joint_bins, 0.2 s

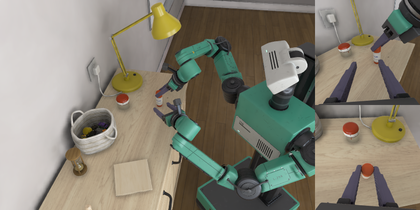R joints 72 122 -43 134 -99 93 70, 304 -431 885, 35 -54 -77, -84 -55 0, 29. L joints 55 -15 -49 73 -106 58 -36, 353 -331 897, -8 -94 -34, -100 8 0, 54. Torso joints 531. Camera 769 367 1717, -35 -62 -70, -85 53 -4

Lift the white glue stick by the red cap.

132 126 138 122 137 131 111 62 128 128 128 129 128 128 128 172 128
